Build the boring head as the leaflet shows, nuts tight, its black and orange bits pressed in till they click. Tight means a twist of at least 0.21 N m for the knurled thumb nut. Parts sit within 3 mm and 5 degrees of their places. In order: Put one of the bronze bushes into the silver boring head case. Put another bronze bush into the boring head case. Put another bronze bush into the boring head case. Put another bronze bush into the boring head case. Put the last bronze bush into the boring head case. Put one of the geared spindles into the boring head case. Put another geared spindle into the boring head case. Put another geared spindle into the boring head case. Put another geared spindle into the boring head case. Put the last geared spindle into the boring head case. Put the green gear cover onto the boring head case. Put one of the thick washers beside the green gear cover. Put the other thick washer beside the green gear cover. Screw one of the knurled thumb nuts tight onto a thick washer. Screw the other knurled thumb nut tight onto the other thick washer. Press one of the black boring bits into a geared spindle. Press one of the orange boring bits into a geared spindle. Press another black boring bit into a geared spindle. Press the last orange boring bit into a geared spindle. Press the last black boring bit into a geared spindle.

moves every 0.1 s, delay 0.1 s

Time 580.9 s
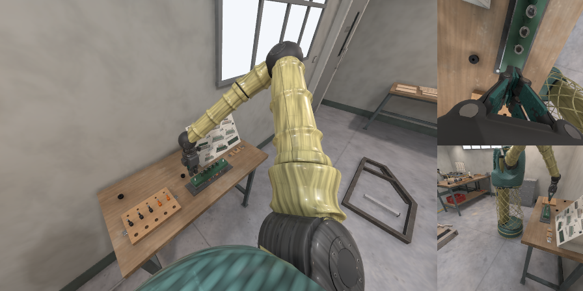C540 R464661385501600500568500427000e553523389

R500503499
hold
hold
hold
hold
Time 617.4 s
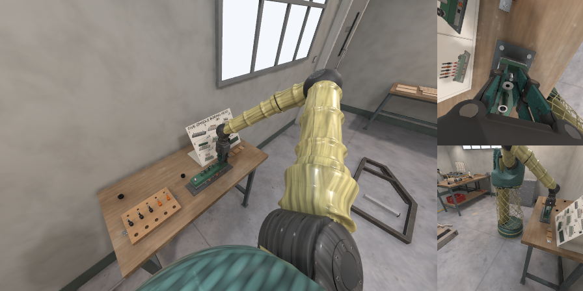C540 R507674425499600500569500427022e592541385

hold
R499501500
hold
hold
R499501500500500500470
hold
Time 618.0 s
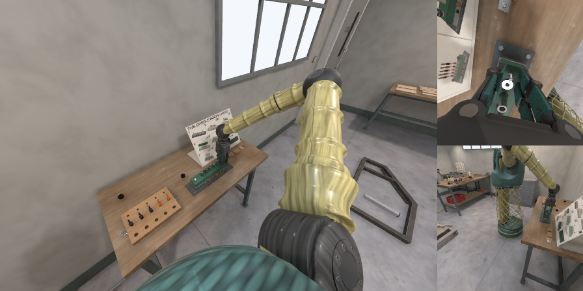C540 R507674425500600500569500427029e591541385

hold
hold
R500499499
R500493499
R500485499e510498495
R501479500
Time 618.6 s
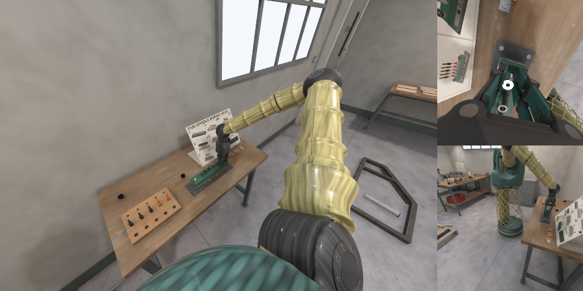C540 R507673424500600500569500427022e592541384

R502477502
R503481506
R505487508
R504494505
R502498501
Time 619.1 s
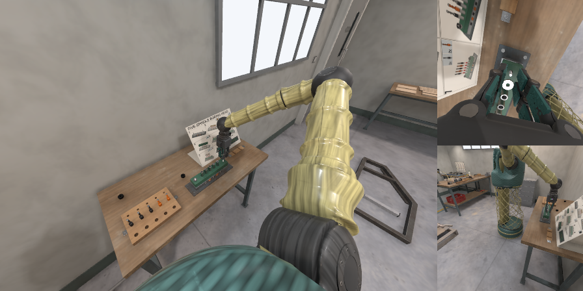C540 R508663427500600500569500427023e597539381

hold
hold
hold
hold
hold
hold
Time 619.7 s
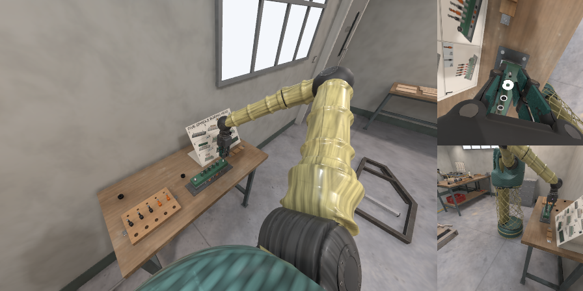C540 R509663427500600500569500427022e597539381

R500500501
R501500501
hold
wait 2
R502504500
R505509501
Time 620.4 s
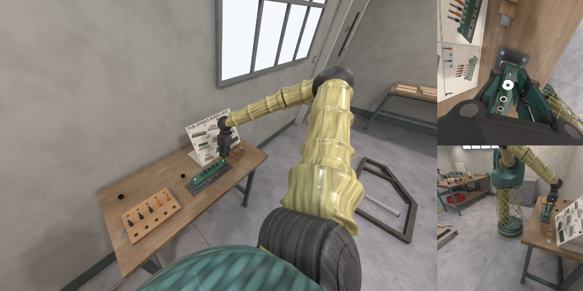C540 R509663428500600500569500427022e598539381

R504510500e503508501
R501508500e501506501
R500505499
R499502499
hold
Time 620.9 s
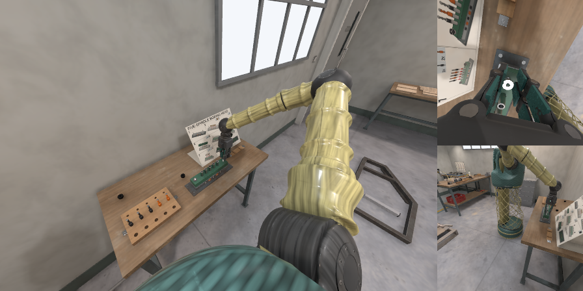C540 R511667428500600500569500427022e597541381

hold
hold
R500502500
R500504499
R500505499
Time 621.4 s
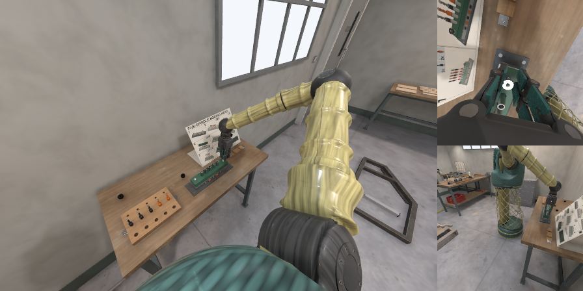C540 R510668428500600500569500427022e597541382

R500505499
hold
hold
hold
R500506500
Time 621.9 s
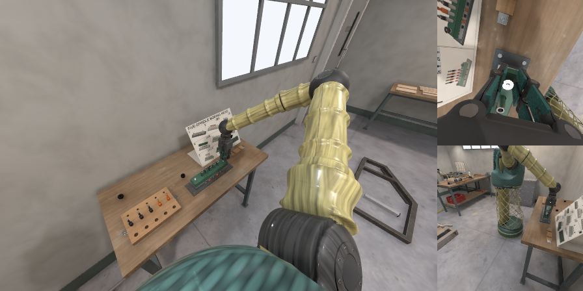C540 R511670428500600500569500427022e597542382

R500511500
R500510500
R501505499
R500501499
R500500499500500500512
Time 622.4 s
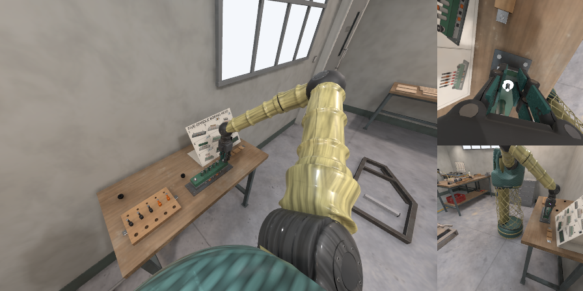C540 R511674428500600500569500427022e595542383

R500500500500500500500
hold
hold
R499498499
R499489499
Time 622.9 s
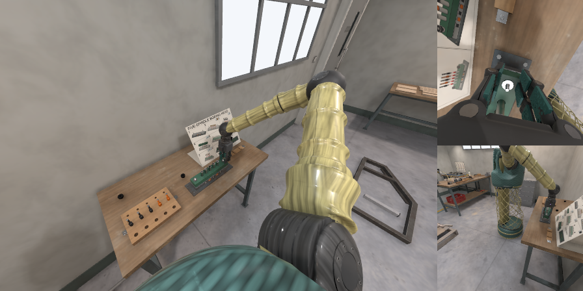C540 R511674428500600500569500427034e595543384

R497479499e507495495
R488469496500498500500e505491495
R478466492500494500503e495486498
R469475489500488500500e481484504
R461488487500484500500e470487510
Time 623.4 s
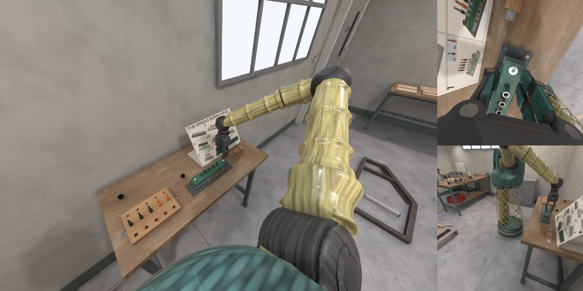C540 R504661426499600500573501432037e596539382

R456499485500482499500e461490514
R452504484500481500503e456493515
R450507483500481501500e454495514
R450506483500481501500e453498513
R449505482500481500500e452500512
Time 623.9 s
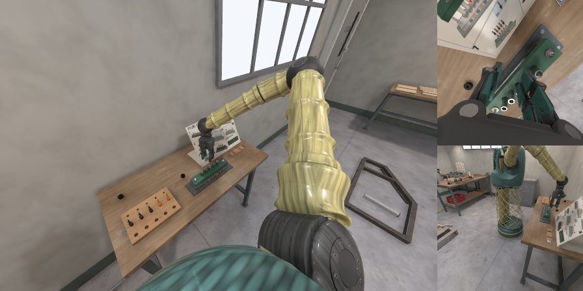C540 R480662418500600500592500460040e575533388

R448505482500481501504
R449506483500481501500
R451507484500481501500
R455510485500481501500e459509506
R461516487500482501500e464514506
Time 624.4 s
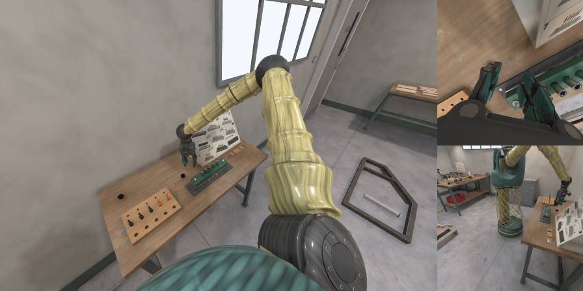C540 R453666408501600500600499495044e548533393

R470525491500488501500e467517506
R479532493500494501500e471518505
R488531496e479518504
R495525498
R500515500
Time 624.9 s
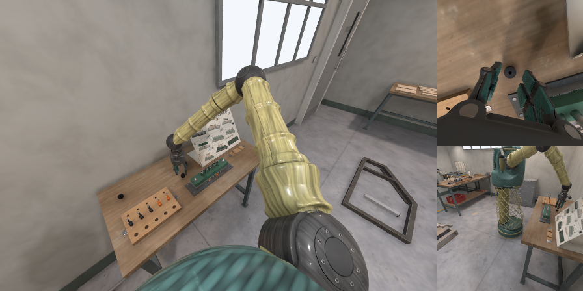C540 R440679404501600500599499511044e531541395

R501508500
R500503500
hold
hold
hold
R501505498
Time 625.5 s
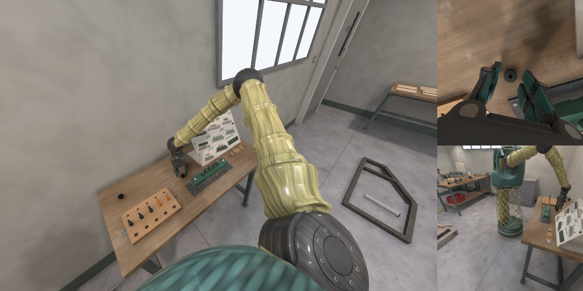C540 R440683404500600500599500511044e529544396

R503511497
R502514497
R500512499
R499507500
hold
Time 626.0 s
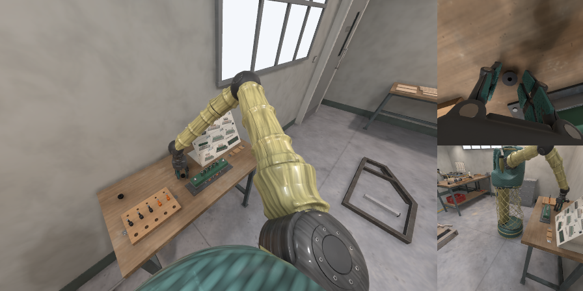C540 R441688403500600500599500511044e527546396

hold
R500500499500500500460
R500500499500500500460
R500500500500500500460
R500499500500500500472
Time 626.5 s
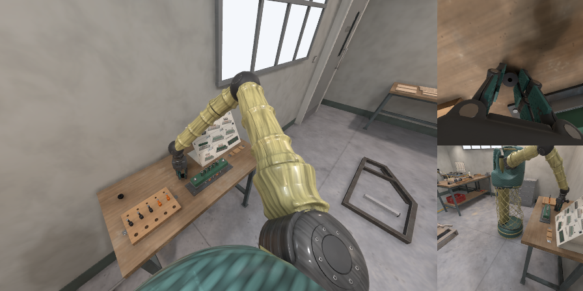C540 R441689403500600500599500511025e526546396

R500499500
R500491500e506497500
R502480500e511491499
R509467501e521482497
R516459503500499500500e531477495
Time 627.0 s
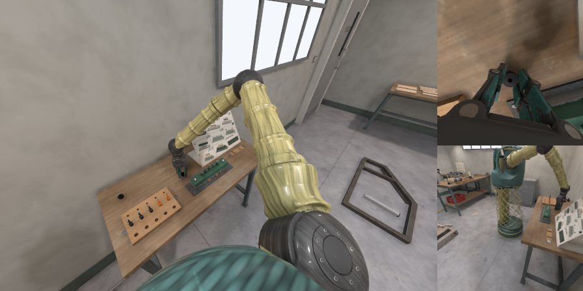C540 R442683404500600500599500511025e529545396

R527460507500496500500e541480495
R536465510500493500500e548485494
R542473512500490499500e552491494
R545479512500487499500
R547483512499487499500
